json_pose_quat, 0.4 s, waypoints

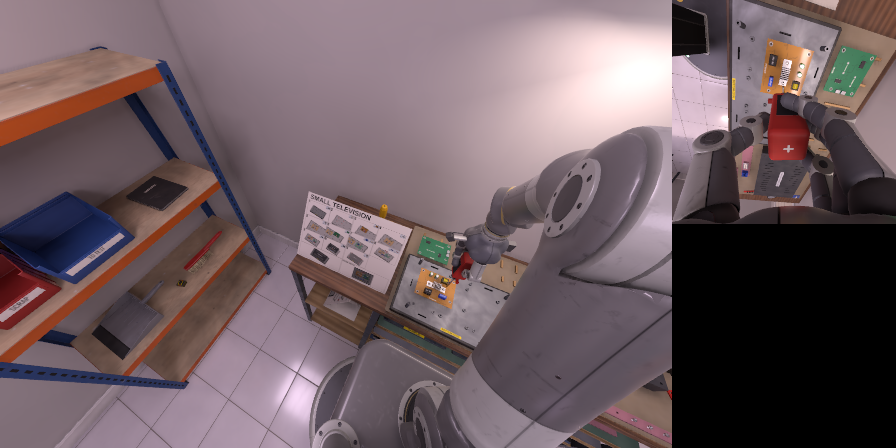R 497 -17 1101, 4 -6 -100, 98 20 3, 35, tips 0 -27 174, 30 4 177, 0 31 177, -30 2 177. Base. Head 28 52. Camera 7 192 1742, 54 29 -79, 47 -88 0
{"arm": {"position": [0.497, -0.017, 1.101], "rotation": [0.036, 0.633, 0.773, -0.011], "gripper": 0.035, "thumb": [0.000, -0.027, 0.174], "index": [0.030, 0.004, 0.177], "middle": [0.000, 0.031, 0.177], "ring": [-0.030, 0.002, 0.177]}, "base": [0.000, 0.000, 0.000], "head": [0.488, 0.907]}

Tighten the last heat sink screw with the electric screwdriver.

{"arm": {"position": [0.496, -0.020, 1.088], "rotation": [0.032, 0.633, 0.773, -0.001], "gripper": 0.021, "thumb": [0.000, -0.003, 0.164], "index": [0.030, 0.003, 0.176], "middle": [0.000, 0.003, 0.167], "ring": [-0.030, -0.003, 0.175]}, "head": [0.485, 0.907]}
